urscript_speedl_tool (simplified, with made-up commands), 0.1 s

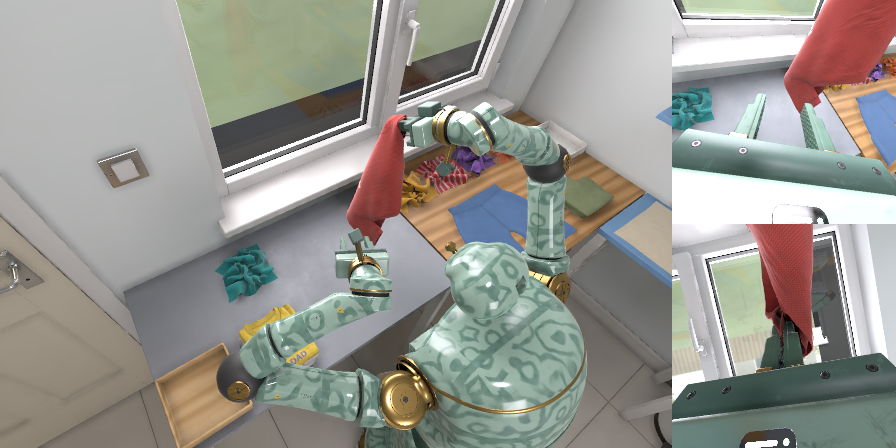R 162 493 670, -57 47 68, -77 0 -64, 3. L 80 705 492, -7 47 88, 100 0 8, 46. Base. Camera 1049, 4 79 61, 100 -5 0

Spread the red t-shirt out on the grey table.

right: speedl(in_tool([0.000, 0.000, 0.000, -0.04, 0.00, -0.22]), a=5)
right: rq_move(254)
left: speedl(in_tool([0.000, 0.000, 0.000, 0.00, 0.00, 0.00]), a=5)
left: rq_move(148)
set_base([0.000, 0.000, 0.00])
